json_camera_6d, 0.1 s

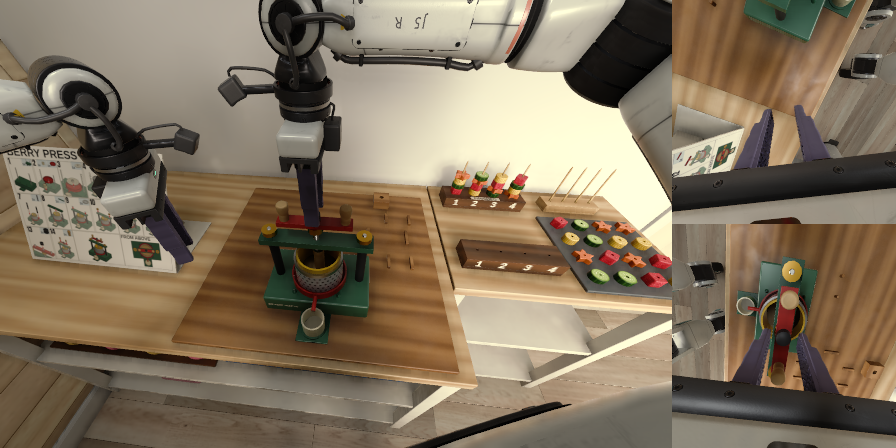R -38 -24 429, 0 70 71, 10 -71 70, 38. L -276 44 443, 0 71 70, 40 64 -65, 31. Base. Head -14 45. Camera 549, 0 -71 -71
{"right": {"position": [-0.038, -0.024, 0.429], "rotation": [-0.995, -0.068, 0.068, 0.096, -0.709, 0.699], "gripper": 0.038}, "left": {"position": [-0.276, 0.044, 0.443], "rotation": [0.915, -0.285, 0.287, 0.404, 0.645, -0.649], "gripper": 0.031}, "base": [0.000, 0.000, 0.000], "head": [-0.243, 0.785]}

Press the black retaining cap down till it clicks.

{"right": {"position": [-0.038, -0.020, 0.434], "rotation": [-0.995, -0.066, 0.068, 0.095, -0.707, 0.701], "gripper": 0.009}, "left": {"position": [-0.276, 0.044, 0.443], "rotation": [0.915, -0.285, 0.285, 0.403, 0.644, -0.650], "gripper": 0.031}, "base": [0.000, 0.000, 0.000], "head": [-0.240, 0.785]}
